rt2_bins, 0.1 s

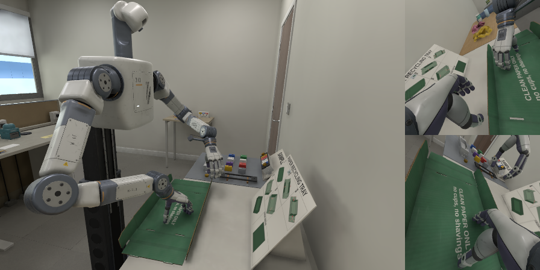R 297 -76 23, -1 -2 -100, 55 83 -3, 94, tips 15 -8 124, 21 101 125, 4 102 126, -13 102 122, -28 102 104. L 406 136 131, 4 -10 -99, -45 88 -11, 59, tips 15 -10 124, 21 -84 125, 4 -84 125, -13 -84 122, -27 -87 109. Base. Camera 558 -808 588, -20 94 -26, 98 21 3

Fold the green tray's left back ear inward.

0 128 128 123 128 127 128 6 128 128 128 128 128 128 128 128 128 128 128 128 128 128 128 131 132 125 125 127 124 98 128 128 128 128 128 128 128 128 128 128 128 128 128 128 128 128 128 128
